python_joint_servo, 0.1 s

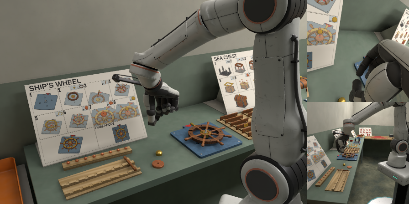R joints 22 3 120 -62 58 78, 479 -295 116, -1 -1 -100, 5 -100 1, 1, tips 25 50 155, 26 84 157, 9 61 105, -14 57 93, -30 55 85. Torso joints 508. Base. Camera 81 583 603, 39 -84 -38, -91 -42 -1
arm.servo_j([0.388, 0.061, 2.091, -1.082, 1.017, 1.365])
arm.gripper.move(0.001)
arm.move_thumb(0.025, 0.050, 0.155)
arm.move_index(0.026, 0.084, 0.157)
arm.move_middle(0.009, 0.061, 0.105)
arm.move_ring(-0.014, 0.057, 0.093)
arm.move_little(-0.030, 0.055, 0.085)
torso.move(0.508)
base.move(0.000, 0.000, 0.000)

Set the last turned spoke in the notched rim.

arm.servo_j([0.421, -0.030, 2.195, -0.981, 0.716, 1.153])
arm.move_thumb(0.025, 0.050, 0.154)
arm.move_index(0.026, 0.083, 0.157)
arm.move_middle(0.009, 0.062, 0.106)
arm.move_ring(-0.014, 0.058, 0.093)
arm.move_little(-0.031, 0.056, 0.084)
